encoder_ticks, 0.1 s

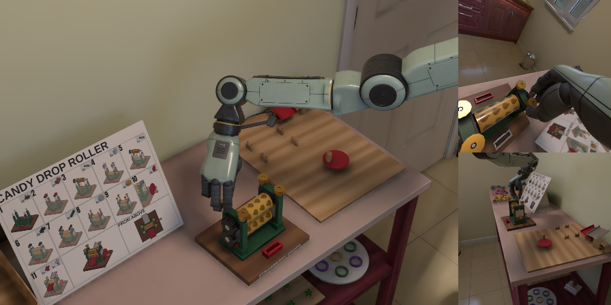R joints -30 54 29 37 -82 -91, 607 440 172, 0 0 -100, -43 90 0, 20, tips 20 35 150, 31 75 150, 8 74 151, -13 49 79. Torso joints 829. Base. Camera -197 1321 1358, 51 -56 -66, -74 -67 0
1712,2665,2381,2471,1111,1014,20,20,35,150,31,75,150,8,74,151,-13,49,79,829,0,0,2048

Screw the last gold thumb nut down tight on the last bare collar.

1712,2668,2375,2470,1110,1012,3,22,57,143,29,65,147,8,65,147,-13,49,77,829,0,0,2048
